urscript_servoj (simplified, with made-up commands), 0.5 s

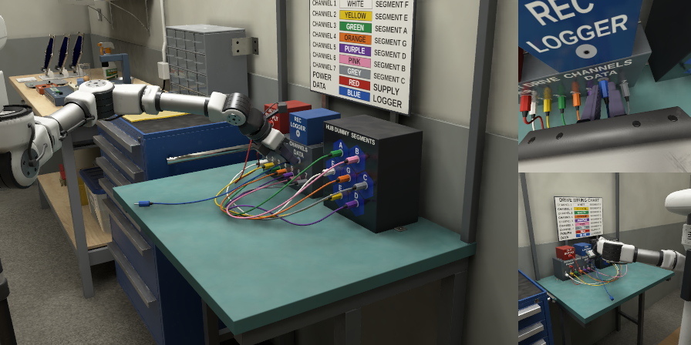R joints -69 100 96 91 115 53 -53, 895 272 103, 66 23 -71, 32 -95 0, 14. Torso joints 603. Base. Camera 569 -1188 563, 15 94 -32, 98 -17 -4
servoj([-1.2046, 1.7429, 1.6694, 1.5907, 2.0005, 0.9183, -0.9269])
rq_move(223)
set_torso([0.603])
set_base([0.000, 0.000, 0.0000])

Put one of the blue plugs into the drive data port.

servoj([-1.2005, 1.7399, 1.6691, 1.5850, 2.0189, 0.9095, -0.9348])
rq_move(255)
set_base([0.000, 0.000, 0.0001])
